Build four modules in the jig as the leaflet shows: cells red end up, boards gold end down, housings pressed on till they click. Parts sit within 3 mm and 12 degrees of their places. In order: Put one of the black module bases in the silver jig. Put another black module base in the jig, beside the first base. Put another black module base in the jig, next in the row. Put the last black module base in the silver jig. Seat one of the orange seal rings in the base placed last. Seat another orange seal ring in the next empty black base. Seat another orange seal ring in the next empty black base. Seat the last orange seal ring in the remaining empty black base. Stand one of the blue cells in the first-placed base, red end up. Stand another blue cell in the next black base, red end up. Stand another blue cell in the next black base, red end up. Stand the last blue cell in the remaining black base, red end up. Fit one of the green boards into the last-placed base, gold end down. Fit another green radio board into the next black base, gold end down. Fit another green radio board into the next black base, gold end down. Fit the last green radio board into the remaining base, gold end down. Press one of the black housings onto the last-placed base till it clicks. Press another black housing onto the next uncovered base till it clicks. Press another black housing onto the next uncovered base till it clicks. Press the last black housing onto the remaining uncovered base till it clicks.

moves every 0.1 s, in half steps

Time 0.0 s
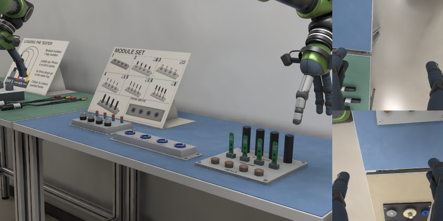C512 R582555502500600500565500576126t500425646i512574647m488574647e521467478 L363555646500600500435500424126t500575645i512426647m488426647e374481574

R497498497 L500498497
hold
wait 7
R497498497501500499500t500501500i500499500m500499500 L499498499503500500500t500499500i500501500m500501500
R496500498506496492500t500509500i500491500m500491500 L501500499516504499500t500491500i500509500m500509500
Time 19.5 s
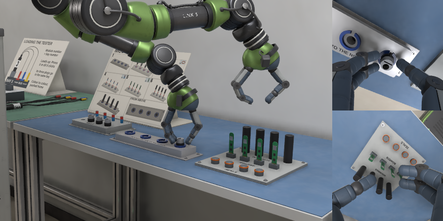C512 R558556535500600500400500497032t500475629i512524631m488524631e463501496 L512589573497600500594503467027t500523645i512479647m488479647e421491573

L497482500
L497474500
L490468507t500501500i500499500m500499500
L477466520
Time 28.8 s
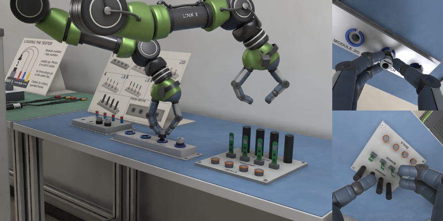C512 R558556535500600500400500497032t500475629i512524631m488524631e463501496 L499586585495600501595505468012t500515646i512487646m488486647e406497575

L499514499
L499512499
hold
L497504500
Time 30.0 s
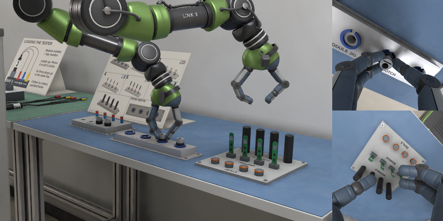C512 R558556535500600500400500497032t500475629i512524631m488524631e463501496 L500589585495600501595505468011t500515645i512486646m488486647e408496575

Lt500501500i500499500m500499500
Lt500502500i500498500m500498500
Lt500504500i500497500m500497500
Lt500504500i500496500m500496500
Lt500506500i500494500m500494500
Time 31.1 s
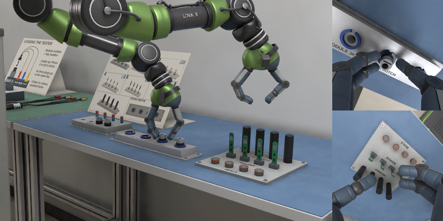C512 R558556535500600500400500497032t500475629i512524631m488524631e463501496 L500589585495600501595505468026t500522646i512479647m488479647e408496575

L497480500
L497472500t500501500i500498500m500498500
L489468511
L476466524
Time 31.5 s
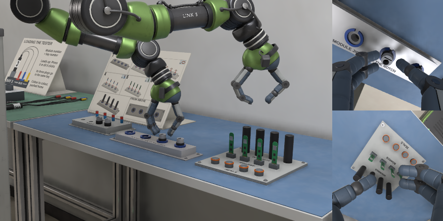C512 R558556535500600500400500497032t500475629i512524631m488524631e463501496 L499585585495600501595505468028t500523646i512478647m488478647e406497575

L452474548
L433482569499500499500
L417490586500500497500
L409496593
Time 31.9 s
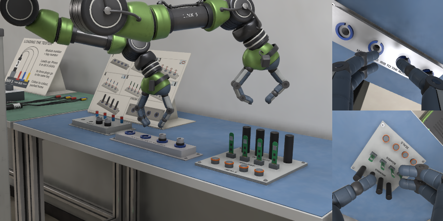C512 R558556535500600500400500497032t500475629i512524631m488524631e463501496 L490582595496600500595504468029t500523646i512478647m488477647e397499575

L405498598
L407498599501498499500
L407498599
L405498598501498499500
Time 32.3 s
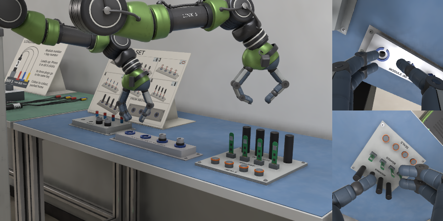C512 R558556535500600500400500497032t500475629i512524631m488524631e463501496 L475582611498600500595502469029t500523646i512478647m488477647e388501575

L405498598501500499500
L405498598501500499500
L407498596500500497500
L407498596
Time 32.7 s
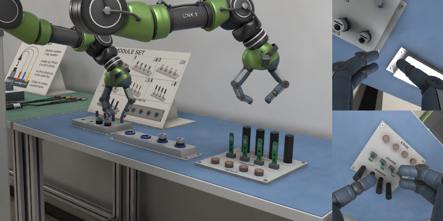C512 R558556535500600500400500497032t500475629i512524631m488524631e463501496 L460582628499600500595501469029t500523646i512478647m488477647e384501575

L414502589
L424504579
L443510559503498500500
L462512538
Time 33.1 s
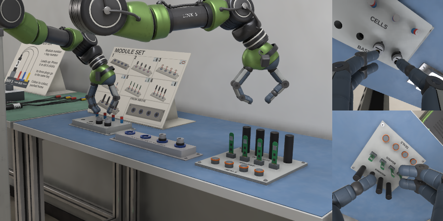C512 R558556535500600500400500497032t500475629i512524631m488524631e463501496 L447582642500600500595500469029t500523646i512477647m488477647e384501578

L479512518
hold
hold
hold
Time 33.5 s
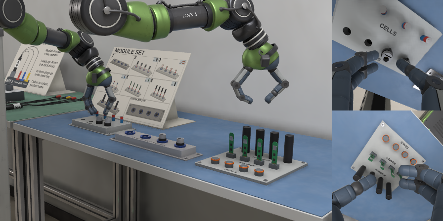C512 R558556535500600500400500497032t500475629i512524631m488524631e463501496 L444584644500600501595500470029t500523646i512477647m488477647e385501579

L500510500497500500500
L501520499
L500526500
L499526499
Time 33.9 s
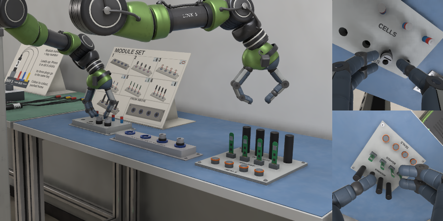C512 R558556535500600500400500497032t500475629i512524631m488524631e463501496 L445587644500600500595500470029t500523646i512477647m488477647e386500580

L499522499
L499516499500502500500
hold
hold
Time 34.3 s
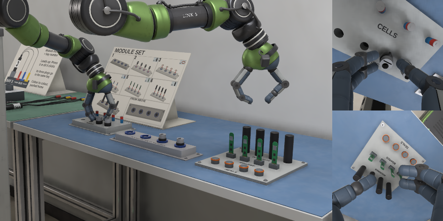C512 R558556535500600500400500497032t500475629i512524631m488524631e463501496 L444590644500600499595500469029t500523646i512477647m488477647e386500582

L499498499500500500500
Lt500495500i500504500m500504500
Li500505500m500505500
Lt500495500i500505500m500505500
Lt500495500i500505500m500505500
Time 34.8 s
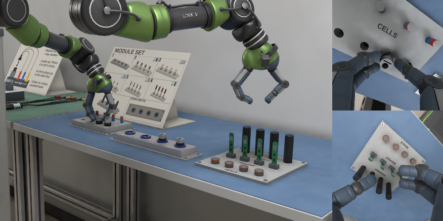C512 R558556535500600500400500497032t500475629i512524631m488524631e463501496 L444590644500600499595500469020t500519646i512481647m488481647e386500582

Lt500495500i500505500m500505500
Lt500495500i500505500m500505500
Lt500497500i500505500m500505500
Lt500498499i500502499m500502499
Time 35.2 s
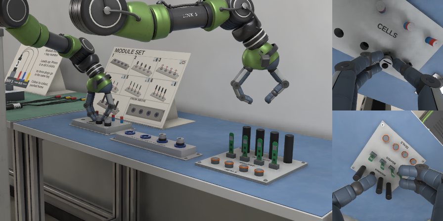C512 R558556535500600500400500497032t500475629i512524631m488524631e463501496 L444590644500600499595500469013t500515646i512485647m488485647e386500582

Lt500494497i500504498m500504498
Lt500491496i500505497m500505497
hold
Li500506498m500506498
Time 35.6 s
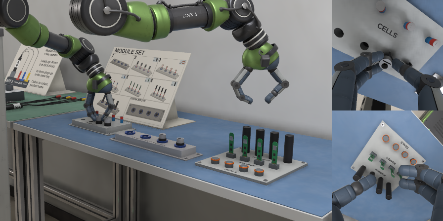C512 R558556535500600500400500497032t500475629i512524631m488524631e463501496 L444590644500600499595500469012t500514645i512485646m488485646e386500582

hold
hold
L499490499
L499478499
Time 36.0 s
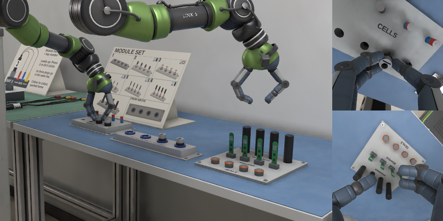C512 R558556535500600500400500497032t500475629i512524631m488524631e463501496 L444589644500600499595500469012t500514645i512485646m488485646e386500582

L499462499
L501450496
L513446484
L528448463
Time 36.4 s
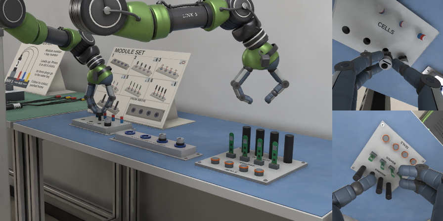C512 R558556535500600500400500497032t500475629i512524631m488524631e463501496 L446581643500600500595500469011t500514645i512485646m488485646e385501579

L554462438
L574478415
L586494400499500501500
L592502394500502503500
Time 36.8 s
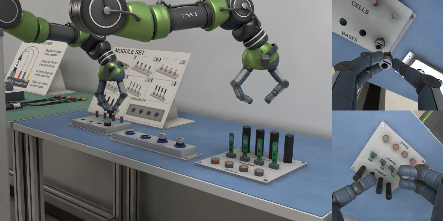C512 R558556535500600500400500497032t500475629i512524631m488524631e463501496 L458578630499600500595501469011t500514645i512485646m488485646e384501575

L593506393
L595508391
L595506391
L593506393500500500500
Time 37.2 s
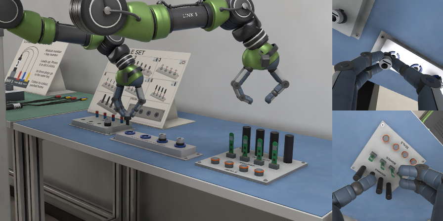C512 R558556535500600500400500497032t500475629i512524631m488524631e463501496 L474579612497600500595503468011t500514645i512485646m488485646e386501574

L586508400
L574512412
L552516436500502500500
L533518459
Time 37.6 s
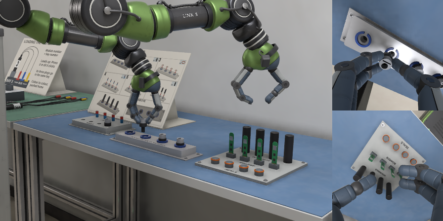C512 R558556535500600500400500497032t500475629i512524631m488524631e463501496 L485581598496600500595504468011t500514645i512485646m488485646e392500575

L516514482
L506508492499500499500
hold
hold
L497498500
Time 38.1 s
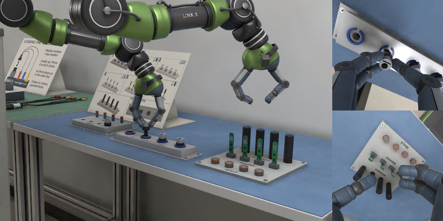C512 R558556535500600500400500497032t500475629i512524631m488524631e463501496 L487583597497600500595503468011t500514645i512485646m488485646e394500575

hold
L497500500
L499504501
L499508501
L499512501
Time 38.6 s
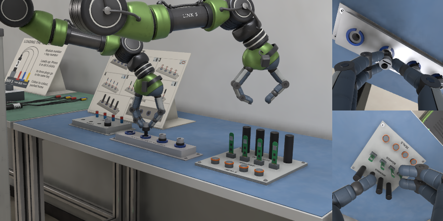C512 R558556535500600500400500497032t500475629i512524631m488524631e463501496 L487584597497600500595503468011t500514645i512485646m488485646e395500575

L497514500
L497514500
L499512499
L499512499501500501500
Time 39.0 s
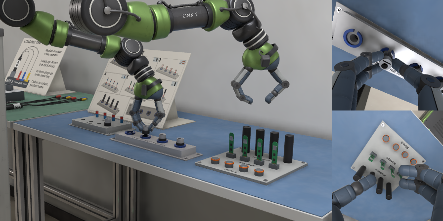C512 R558556535500600500400500497032t500475629i512524631m488524631e463501496 L487586597497600500595503468011t500514645i512485646m488485646e396500575

L499510499
L497510500
L496508499
hold
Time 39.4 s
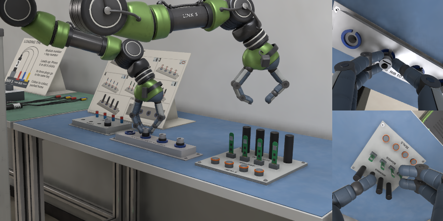C512 R558556535500600500400500497032t500475629i512524631m488524631e463501496 L487588597496600500595504468011t500514645i512485646m488485646e397499576

L497504500t500494498
L497506500
L497506500
L499504499
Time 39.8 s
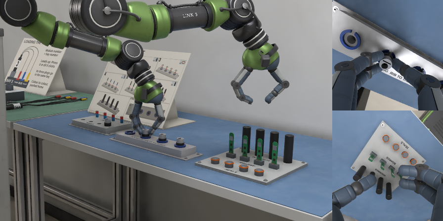C512 R558556535500600500400500497032t500475629i512524631m488524631e463501496 L487589597496600500595504468012t500514645i512486646m488485646e397499576

hold
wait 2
Lt500495498i500505498m500505498
Lt500498500i500502500m500502500
Lt500501500i500499500m500499500
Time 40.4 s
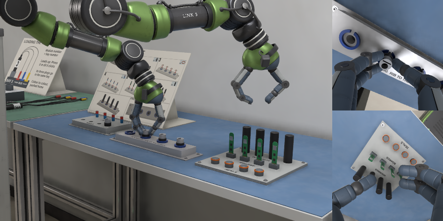C512 R558556535500600500400500497032t500475629i512524631m488524631e463501496 L487589597496600500595504468012t500515645i512485647m488485647e397499576

Lt500502500i500498500m500498500
L497500500t500503500i500496500m500496500
Lt500504500i500496500m500495500
Lt500506500i500495500m500495500
